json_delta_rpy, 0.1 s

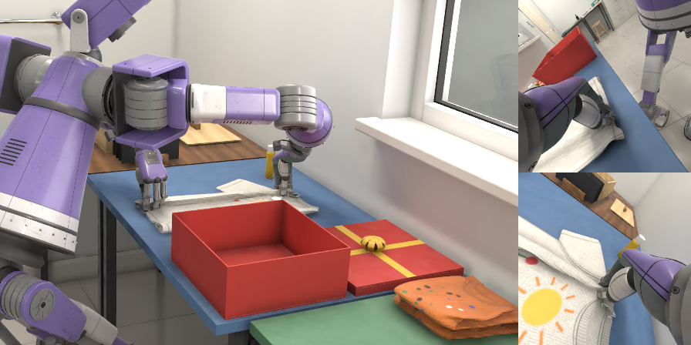R 566 -278 17, 0 -1 -100, 64 77 0, 0, tips 15 37 125, 21 52 126, 4 51 127, -12 47 122. L 257 -65 16, 0 0 -100, 57 82 0, 0, tips 13 -39 125, 22 -51 126, 3 -51 125, -13 -47 122. Base. Camera -1298 -1192 753, 84 44 -32, 48 -87 6

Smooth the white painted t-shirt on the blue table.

{"right": {"position": {"x": -0.8, "y": -1.6, "z": 3.5}}, "left": {"position": {"x": -1.1, "y": -1.2, "z": 4.1}}}
